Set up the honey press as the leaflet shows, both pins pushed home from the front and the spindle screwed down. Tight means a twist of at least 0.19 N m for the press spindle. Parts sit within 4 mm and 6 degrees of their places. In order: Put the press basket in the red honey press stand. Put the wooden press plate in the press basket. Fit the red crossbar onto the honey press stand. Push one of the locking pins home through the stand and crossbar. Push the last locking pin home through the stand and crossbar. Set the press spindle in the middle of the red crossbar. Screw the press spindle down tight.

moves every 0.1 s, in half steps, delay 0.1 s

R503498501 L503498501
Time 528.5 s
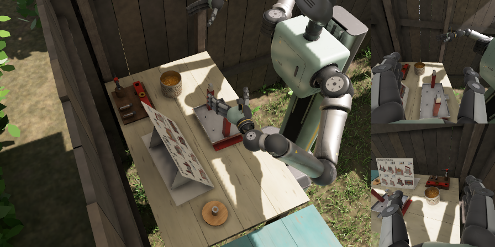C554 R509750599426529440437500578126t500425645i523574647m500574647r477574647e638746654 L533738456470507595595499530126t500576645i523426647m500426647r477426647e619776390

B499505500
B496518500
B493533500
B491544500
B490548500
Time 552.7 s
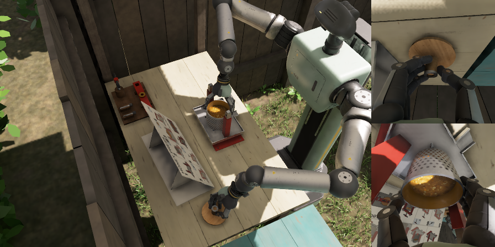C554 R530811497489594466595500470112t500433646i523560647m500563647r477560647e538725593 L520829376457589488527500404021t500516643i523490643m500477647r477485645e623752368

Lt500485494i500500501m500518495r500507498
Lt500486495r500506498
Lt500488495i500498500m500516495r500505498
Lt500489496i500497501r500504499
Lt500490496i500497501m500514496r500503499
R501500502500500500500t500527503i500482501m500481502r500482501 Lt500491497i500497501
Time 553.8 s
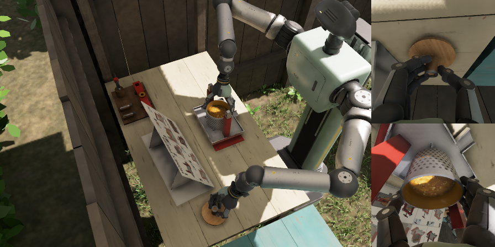C554 R530811497489594466595500470117t500430645i523561647m500565647r477561647e538726593 L520829376457589488527500404022t500517644i523487645m500478647r477485645e623752368

R501502502t500499500i500503500m500503500r500503500 L502456503
Rt500495500i500509500m500507500r500509500 L511428516
R503496501t500493500i500511500m500508500r500512500 L524406532500502500500
R503480501m500505500r500508500 L538398552t500490496i500501500m500514496r500504499e514454495
R502464503t500499500 L545402566500502500500t500488495m500515495e513438498
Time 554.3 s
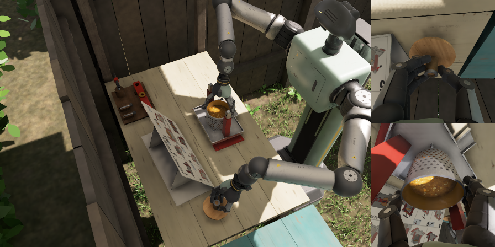C554 R529811497490594466595500470126t500425645i523570646m500572646r477571647e538726593 L523815379456589488526500403022t500517644i523487645m500478647r477485645e625747367

R503448505500502500500t500502500i500501500 L547408579t500486494i500502499m500516495r500505498e506424505
R505432507500504500500 L547414586501504497500e503406515
R503410508498508501500 L546418595t500486495i500502499r500506498e500394524
R496394505498512501500 L544420599500504500500m500517495e501386536
R482390491497518502500 L540424601500504500500e500382549
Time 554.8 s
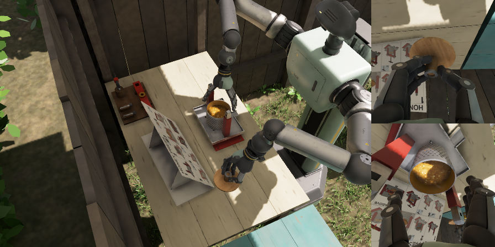C554 R530795498488593466594500467126t500425645i523574646m500574646r477574647e542719595 L535791401456589489524500403021t500517644i523489644m500478647r477486645e628725369

R465398473497524502500 L536428602501504497500e493398553
R443414456497526502500 L528432604501504497500t500488496i500500501m500515496r500504499e488410560
R427432443497526502500 L522436606502504499500t500490496i500499501m500513496r500503499e483424563
R416444441495526503500 L517438610502504499500t500491497i500498501m500512497e474438564
R413450448496524505500 L512440613502504499500t500493498i500498501m500511497r500502500e476436575
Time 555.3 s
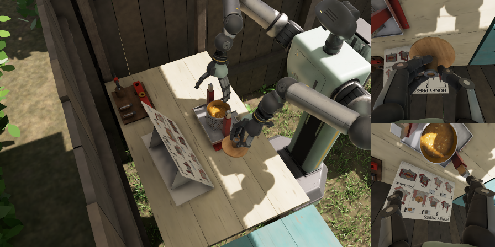C554 R517770489480592467585500447126t500425645i523574646m500574646r477574647e543706586 L543772429455589491520500402021t500517645i523489644m500478647r477486645e626697384

R416448463498522504500e506460438 L508442618500506500500t500495498i500497501m500510497e478432588
R426446481497516502500e513460452 L502448620t500495498r500501499e472446590
R448452495498508504500 L494456621500504500500t500497499i500497501m500509498e463462591
R471468503 L485466622502504499500e457474593
R488482504 L476480624502504499500t500495498i500499500m500511497r500501500e452484599
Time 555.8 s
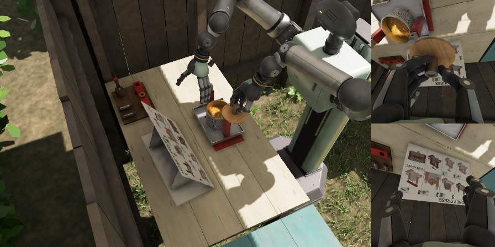C554 R496756481472591468575500434126t500425645i523574646m500574646r477574647e544697572 L544758461455589492516499401022t500518645i523486645m500478647r477485645e619682408

L468498619500504500500t500493497i500501499m500511496e447496602
L462530607m500512497r500502500e441512594
L460558590501502502500t500492497m500512496e438528579
L468580559t500489497i500502500m500513496r500503499e441538552
L479586529501502502500t500489496r500503499
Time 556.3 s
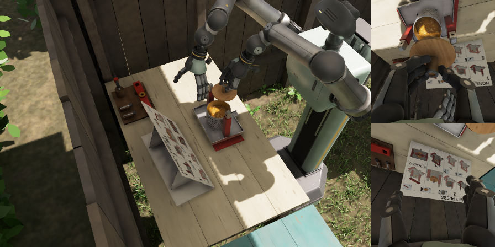C554 R494754481472591468575500434126t500425645i523574646m500574646r477574647e545696571 L535762493456590493514499401022t500518645i523486645m500479647r477486645e604682435

L490578510e455546505
L497566499501502502500t500491497m500511497
L501558497t500493497i500499500m500510497r500502499
L501556497t500494498m500509497r500501499
L503548498t500495499i500498501
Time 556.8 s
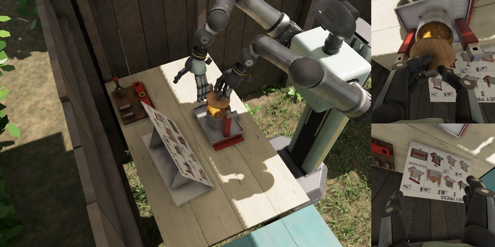C554 R494754481472591469575500434126t500425645i523574646m500574646r477574647e545696571 L530783496456589494513500401022t500518645i523488645m500479647r477486645e593692439

L503534498m500511497r500501500
L503520498t500493498
L503508498
Lt500494498m500508498r500501500
Lt500495498i500499500m500507498r500499500
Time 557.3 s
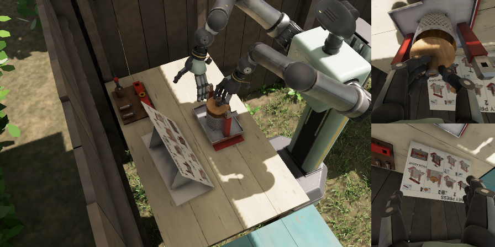C554 R494754481472591469575500434126t500425645i523574646m500574646r477574647e545696571 L530792496455589494513500401022t500519646i523486646m500479647r477486645e589697439

Lt500496498i500498500m500506498
R502498499 Lr500498500
Lm500508498r500499500
Lt500493498i500501500m500509497r500501500
Lt500489496i500503499m500511496r500504499
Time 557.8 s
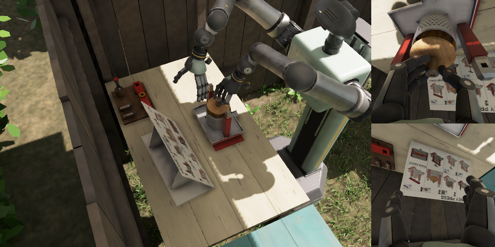C554 R494754481472591469575500434126t500425645i523574646m500574646r477574647e545696571 L530792496455589494513500401023t500519645i523484646m500479647r477484646e589697439

Lt500486495i500505499m500513496r500506499
hold
L503498498t500489496i500502499r500503499
Lt500491497i500499500m500510497r500502499
Lt500494498i500497500m500509497r500501499
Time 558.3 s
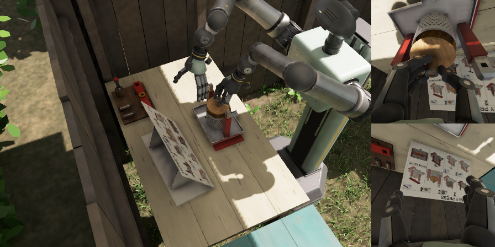C554 R494754481472591469575500434126t500425645i523574646m500574646r477574647e545696571 L530792496455589494513500401021t500518645i523489645m500479647r477486646e589697439

Lt500496499i500497501m500508498r500500499
Li500497501r500499500
L505504497501500497500t500495498i500499501m500511497r500501500
L505516494503500493500t500494498
L505524494503498491500
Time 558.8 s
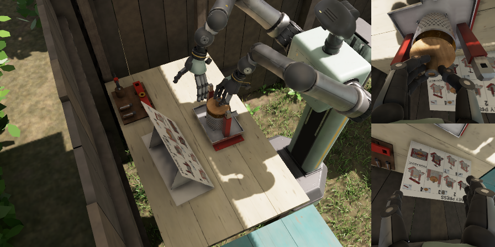C554 R494754481472591469575500434126t500425645i523574646m500574646r477574647e545696571 L531792496456590494513500401022t500518645i523486646m500478647r477484646e589697439

L502526496m500509497
L502528499500500500500
L504530499t500495499m500508498r500501500e492514506
L506534501t500496499i500499500r500499500e490516507
L504534499m500507498e486520505
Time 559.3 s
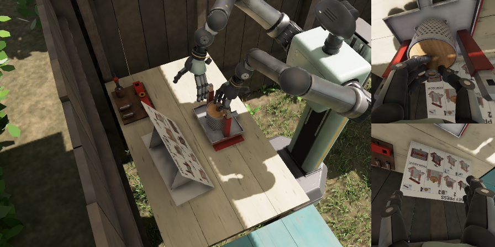C554 R494754481472591469575500434126t500425645i523574646m500574646r477574647e545696571 L531801495460591495513500401022t500519645i523486646m500479647r477485646e586702439

L503526498e488516501
Lt500497499i500499500m500506498
hold
Lt500496499m500508498r500501500
L502500499t500494498i500501500
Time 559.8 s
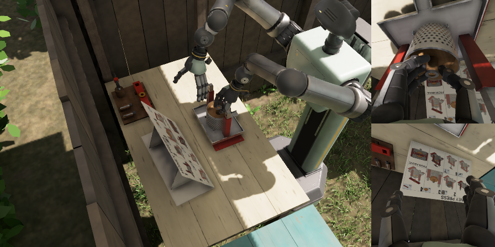C554 R494754481472591469575500434126t500425645i523574646m500574646r477574647e545696571 L531806495460591495513500401023t500519646i523484646m500479647r477484646e584704439

Ri500502500r500502499 Lm500509498r500502500
Ri500509496r500509496 Lt500493498
Ri500517491r500517491
Ri500519489r500519489 Lm500509497
Rr500519487
Ri500512491r500514490
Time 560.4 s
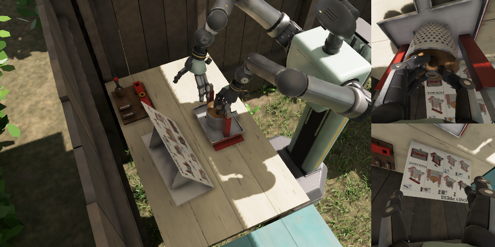C554 R494754481472591469575500434126t500425645i523590639m500574646r477589639e545696571 L531806495460591495513500401022t500519645i523485646m500479647r477485646e584705439

Ri500509493r500507494
Ri500506495r500503497
Rr500501499
R501504504t500504500m500496500 Lt500497499m500505499
R494512516t500507500m500492500 L503502501t500501500m500501500r500501500
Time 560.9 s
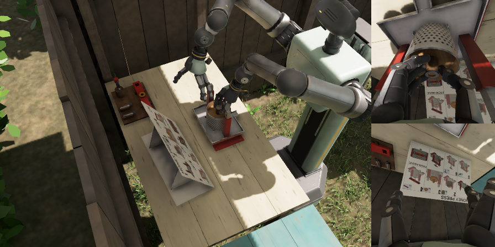C554 R494754481472591469575500434126t500425645i523602630m500574646r477602629e545696571 L531806495460591495513500401022t500519645i523485646m500479647r477485646e584705439

R482528534500498500500t500510500m500490500 Li500499500m500499500r500499500
R469544553502492499500t500511500m500490500 Lt500501500
R460554569503484498500t500510500m500490500 Lt500501500i500498500m500499500r500498500
R454562578506480498500t500507500m500490500 Lt500501500i500498500m500499500r500498500
R454564581508476497500t500506500m500489500e494534533 L503488498t500505500i500494500m500495500r500494500
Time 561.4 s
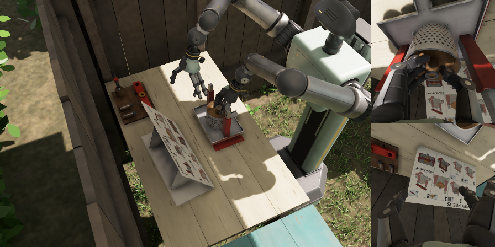C554 R487764493475591468579501439104t500438645i523602629m500560647r477603629e543703580 L531807495460591495513500401025t500521646i523484646m500478647r477484646e584705440

R455564582508472497500t500506500m500489500e495528525 L503470498t500508499i500491500m500493499r500491500
R455560582508470497500t500507500m500489500 L502448496t500509499i500489500m500492499r500490500
R453564586511466498500t500508500m500489500 L502424496m500495499r500492500
R451564585511466498500t500508500m500489500 L506406488500498500500m500499500e533452485
R453562583511466498500t500509500m500495500e477532484 L512390475m500501500e545444477
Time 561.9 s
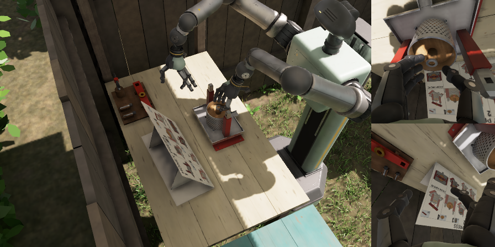C554 R474782516486594470593502463079t500447645i523602629m500543647r477603629e541711587 L531796495460591495513500401042t500529645i523473646m500470646r477473646e588700438

R456560584511466498500t500509499m500496500 L518396451500496500500e550450456
R457562586511468498500t500509499e472538466 L524418423500494500500e551462436
R456562584509470499500t500508500 L525448398500494500500e549478420
R457566586508472497500t500506500i500499501m500486498r500498502 L523474382500494500500e547494409
R462566579506478498500t500501500i500500499m500499500r500500501e469556444 L520498374498492501500e543508407
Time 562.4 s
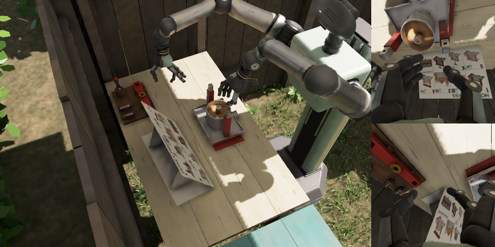C554 R461800540498597475600501493060t500459645i523602629m500537647r477603629e535720581 L536773479460591494517501402042t500531645i523471646m500470646r477471646e602687422

R468566570506484501500t500502500 L515510373498492501500e541516411
R478558556504490502500i500501499 L511518376500492500500e541524416
R488538535m500503500e485548471 L508520378500492500500e542528423
R498524518r500501499 L506522375498492501500e541532428
R503508505 L503522374498490501500e541534436
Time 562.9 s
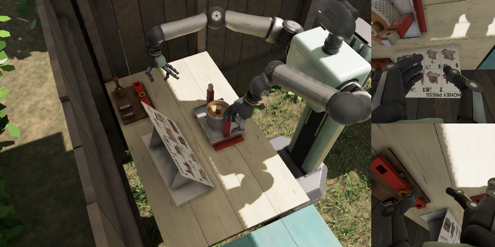C554 R452817558502598479600500507056t500462645i523603629m500535647r477601630e529734571 L539775444460591491524501403042t500531645i523471646m500471646r477471646e615692397

Rr500502498 L501522375498492501500e541536440
L500520376498492501500e540536446
L499520375500492500500e539536451
L499518375500494500500e540536456
L501516378498496501500e537534462
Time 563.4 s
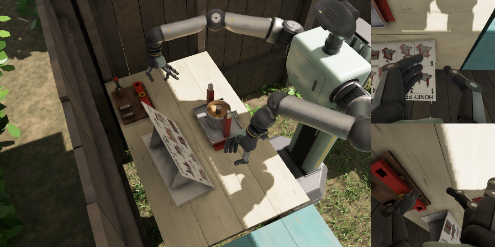C554 R452818558501598479600500506056t500462645i523603629m500536647r477601631e528735571 L538782410460591487532501405042t500531645i523471646m500471646r477471646e628701380

R504498499 L504512386498496501500e533530470
L504508407
L503504434498498501500
L503502462
L503500486
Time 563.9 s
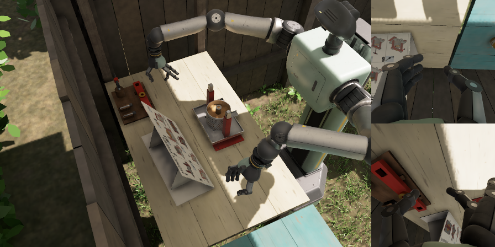C554 R452818558501598479600500506056t500462645i523603629m500536647r477601631e528735571 L538785382460591486534500406042t500531645i523471646m500471646r477471646e637709372

hold
hold
hold
hold
L501498502
R506498501
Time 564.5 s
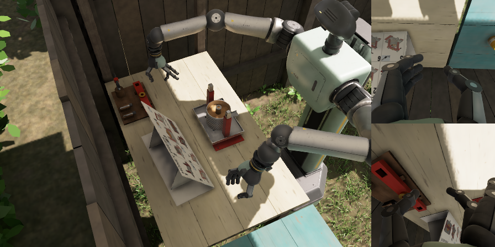C554 R452818558501598479600500506056t500462645i523603629m500536647r477601631e528735571 L538785380460591485534500406042t500531645i523471646m500471646r477471646e638709372

L502498503
hold
hold
L502498499
B499497502
B497488510
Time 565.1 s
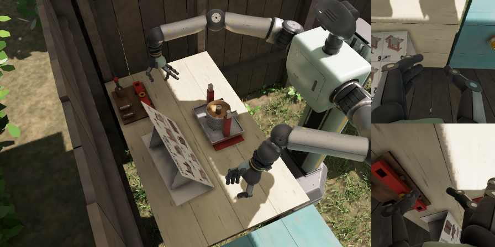C554 R452818558501598479600500506056t500462645i523603629m500536647r477601631e528735571 L538785380460591485534500406042t500531645i523471646m500471646r477471646e637709372

B494476520
B491463530
R504502509499500498500 B488453537
B487445544
B486441548
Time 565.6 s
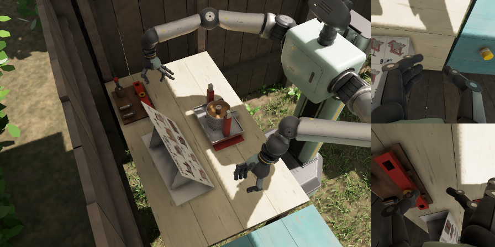C554 R445818556504598480599500517056t500462645i523603629m500536647r477601631e521735575 L549785387462591481544500410042t500531645i523471646m500471646r477471646e646709387

B486440549
B487442548
B488446545
B489453539
B491462531
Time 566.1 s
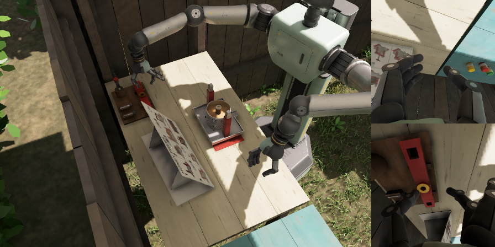C554 R432818550508598480594499534056t500462645i523603629m500536647r477601631e503735581 L564785403466591475559500420042t500531645i523471646m500471646r477471646e661709419

B493474522
B496486512
hold
hold
hold
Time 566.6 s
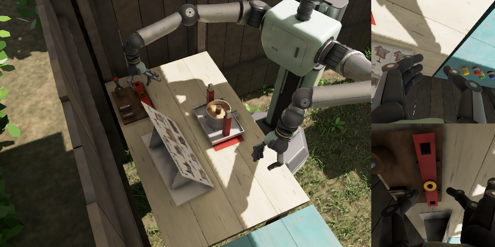C554 R429818547509598481592499539056t500462645i523603629m500536647r477601631e496735583 L569785408468591473564500423042t500531645i523471646m500471646r477471646e666709433

hold
hold
hold
hold
R504498499
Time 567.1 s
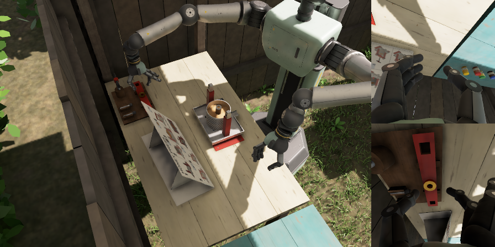C554 R429818547509598481592499539056t500462645i523603629m500536647r477601631e496735583 L569785408468591473564500423042t500531645i523471646m500471646r477471646e665709433

hold
hold
R501508494
R498520487
R500532483
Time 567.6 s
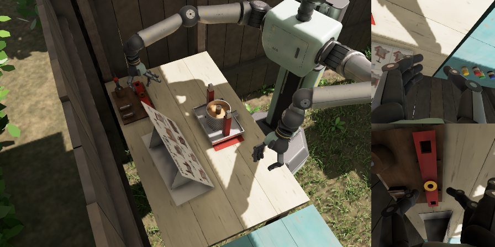C554 R428820546509598481592499539056t500462645i523603629m500536647r477601631e496736582 L569785408468591473564500423042t500531645i523471646m500471646r477471646e665709433

R503542486
R506540491
R507532495t500502500m500498500r500502498
R506524498t500505500m500495500
R506518498
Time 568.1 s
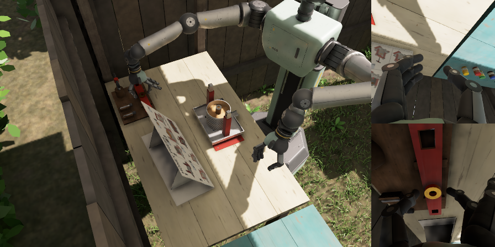C554 R428830542509598481592499539055t500463645i523603629m500535647r477601631e497743578 L569785408468591473564500423042t500531645i523471646m500471646r477471646e665709433

R504512499t500505500m500495500
R504504499t500505500m500495500
Rt500505500m500495500
Rt500505500m500495500
R504498502t500506500m500495500
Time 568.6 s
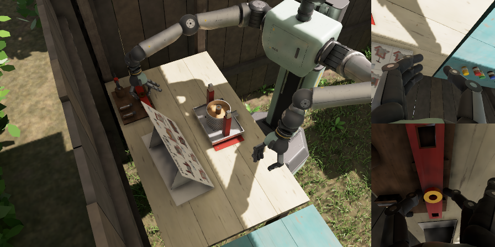C554 R428832542509598481592499539040t500469645i523603629m500527647r477600631e497745578 L569785408468591473564500423042t500531645i523471646m500471646r477471646e665709433

Rt500506500m500495500
Rt500507498i500499501m500490497r500502498
Rt500519493i500495505m500471488r500499500
Rt500530486i500494505m500455475r500496503
Rt500533484i500494505m500452471r500494504
Rt500533484i500494505m500452471r500495503
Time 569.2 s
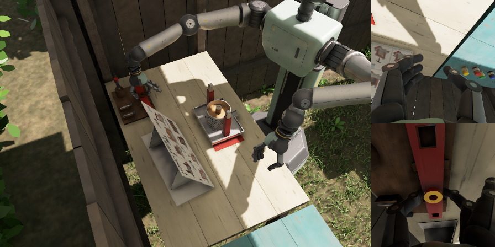C554 R428832542509598481592499539033t500474645i523599632m500525646r477596635e497745578 L569785408468591473564500423042t500531645i523471646m500471646r477471646e665709433

Ri500494505r500498502
Rt500532485i500493505
Rr500501499
hold
Ri500497502r500498501
